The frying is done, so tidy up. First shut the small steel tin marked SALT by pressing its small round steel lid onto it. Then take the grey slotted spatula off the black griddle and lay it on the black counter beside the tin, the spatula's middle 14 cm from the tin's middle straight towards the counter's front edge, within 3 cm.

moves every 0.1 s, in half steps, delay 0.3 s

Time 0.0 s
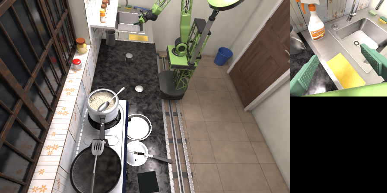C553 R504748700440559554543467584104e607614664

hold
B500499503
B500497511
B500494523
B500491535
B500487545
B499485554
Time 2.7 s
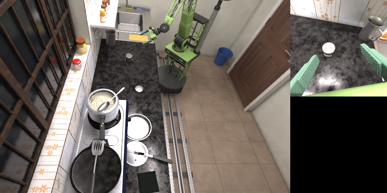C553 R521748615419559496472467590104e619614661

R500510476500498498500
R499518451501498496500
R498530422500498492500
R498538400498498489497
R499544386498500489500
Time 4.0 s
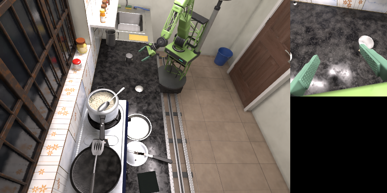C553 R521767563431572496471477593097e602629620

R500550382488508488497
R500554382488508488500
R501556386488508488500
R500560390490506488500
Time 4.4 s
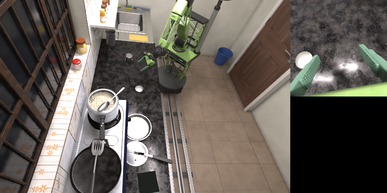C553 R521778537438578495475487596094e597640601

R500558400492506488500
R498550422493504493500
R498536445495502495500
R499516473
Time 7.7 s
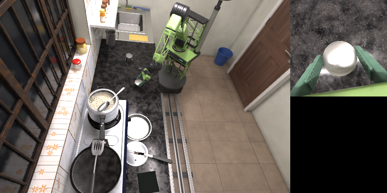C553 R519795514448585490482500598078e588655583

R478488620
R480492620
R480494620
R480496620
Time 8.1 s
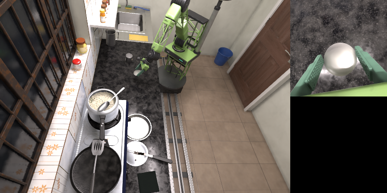C553 R514787538448585490482500598076e588643601

R479494622
R480494620
R480496616
R482496608
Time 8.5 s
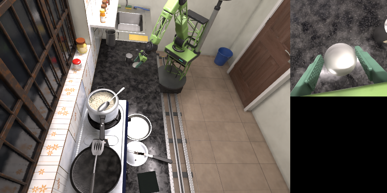C553 R509785567448585490482500598076e585635620

R484496586
R489498561
R494502531
hold
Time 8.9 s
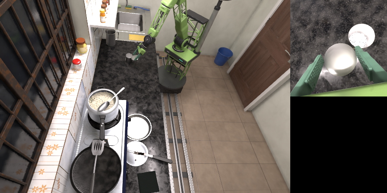C553 R505784588448585490482501598076e583631631

R500500500
hold
R498498502
R480498508
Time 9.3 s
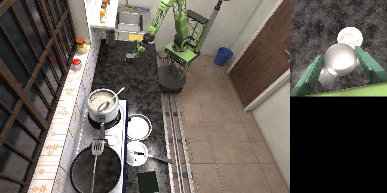C553 R504784594448585490482500598076e582630636

R463498515
R451500521500500502500
R447500525
R449506521500500502500
R458512519500500502500
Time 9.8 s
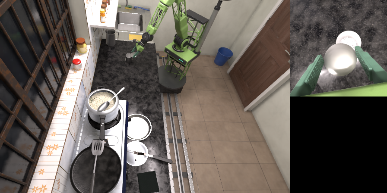C553 R499784596448585490482500598076e579631638

R476516510
R491514502
R502514498
R504510501
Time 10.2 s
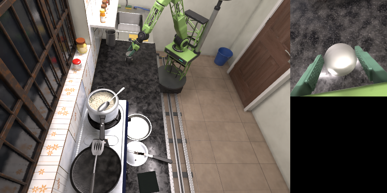C553 R490785600447584490482500598076e573633639

R508506501
R512502502499500504500
R509502504498500512500
R506506503497500518500
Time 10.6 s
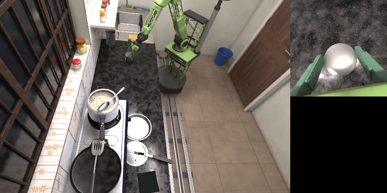C553 R489788601447584490482500598076e571634638

R504508501496500522500
R502506498495500526500
R502504498496500520500
hold
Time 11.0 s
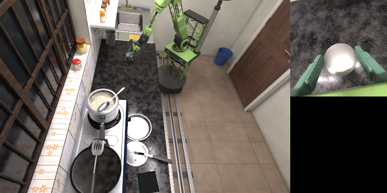C553 R491789602439578489482500598076e570635635

hold
R500506500
R500512500
R500516500
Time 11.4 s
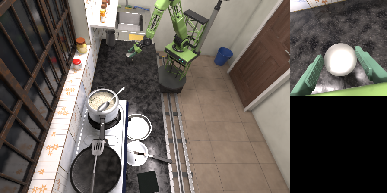C553 R491790601431571487482500598076e569637633

R500516502
R500516500
R500518500
R498518500
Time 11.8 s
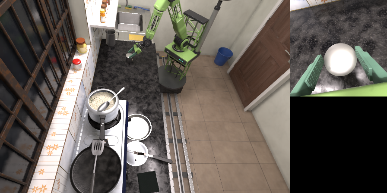C553 R491792601431571487482500598076e567638631

hold
hold
R498508500
R498502500501500496519
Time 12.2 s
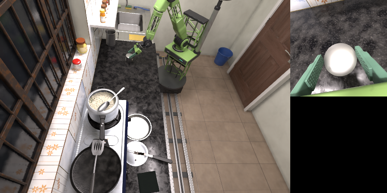C553 R491793601429569487482500598076e566639631

R500500500
hold
hold
R500496500
R500476500
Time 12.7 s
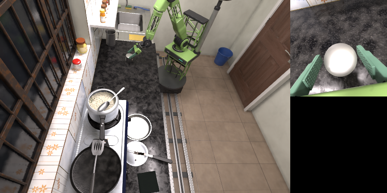C553 R491793601430570487482500598095e567639631

R500450498
R507422485502494500500
R513410464502484498500
R527420432505470493500
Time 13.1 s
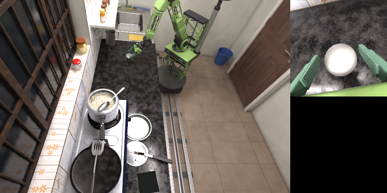C553 R491789601430571487482500598095e571635634

R539442401510458490500
R546460385512448488500
R548468385513444486489
R542478404510452488500
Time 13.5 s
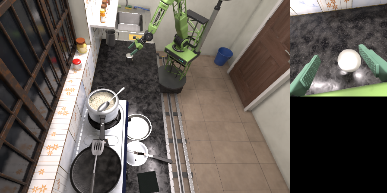C553 R494773593434572481470498595095e584628640

R535482421506460491500
R529482432505464493490
R533478423503458493500
R542474408501448492500
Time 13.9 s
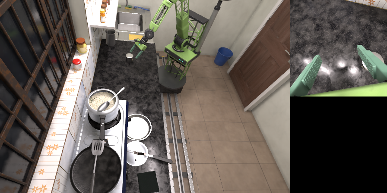C553 R505766568452581465434494575084e591626638

R546470395500440492489
R547470391499438494500
R549470391495440495485
R549470393493444497500
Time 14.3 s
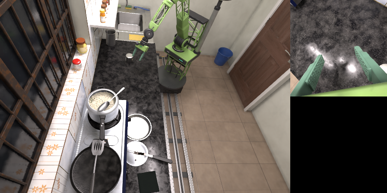C553 R512762554468584456416496554074e592626636

R542474406492452499491
R532480425492462499500
R521486453494476499500
R508496479496490499500
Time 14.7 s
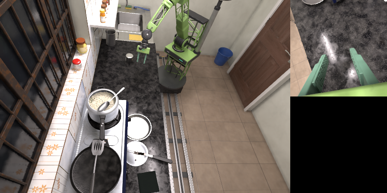C553 R522755531492583445401499513052e590629629

R503500496
hold
R500500500
B501501500
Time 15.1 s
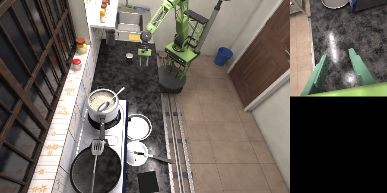C553 R527752520504581442400500493047e588632624

B504504500
B508508500
B513513499
B517518499
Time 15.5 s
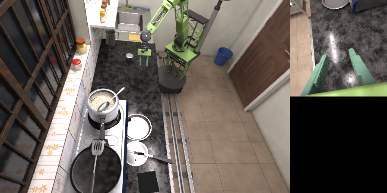C553 R527752520504581441400500494047e588632624

B521522499
B525525500
B529529500
B532533499
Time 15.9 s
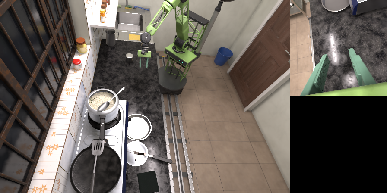C553 R527752513504581441400500494047e588632617

B536536499
B539539499
B541542499
B543545499
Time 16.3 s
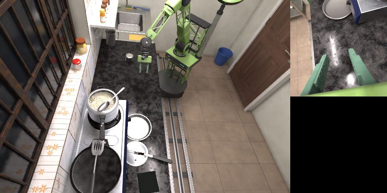C553 R528752495503581441400500494047e589632600

B546547499
B548548498
B549550498
B550552499
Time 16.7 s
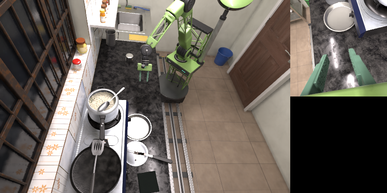C553 R528752471503581441400500494047e590632575

B550553499
B551553499
B551552499
B551552498
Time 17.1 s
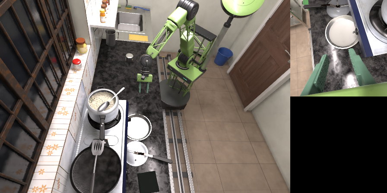C553 R528752441503581441400500495047e590632545

B550552498
B548551499
B547549499
B545547499
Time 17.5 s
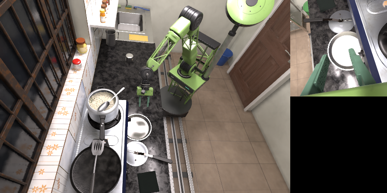C553 R528752405503581441400500495047e591632505

B543545499
B541543499
B538540499
B535537499
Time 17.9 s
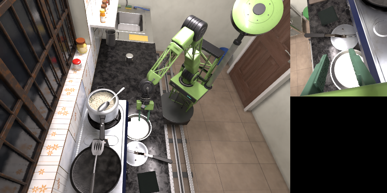C553 R529752376503581441400500495047e592632477

B531533499
B528529499
B524526499
B520522499
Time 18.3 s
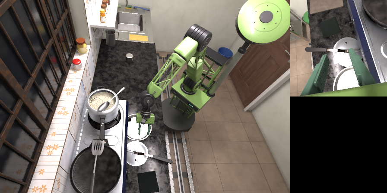C553 R529752356502581441400500496047e593632459

B517517500
B513513500
B508509500
B504504500
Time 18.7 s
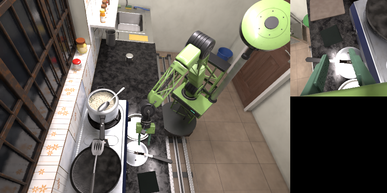C553 R530752339502581441400500496047e593632441

hold
hold
hold
hold
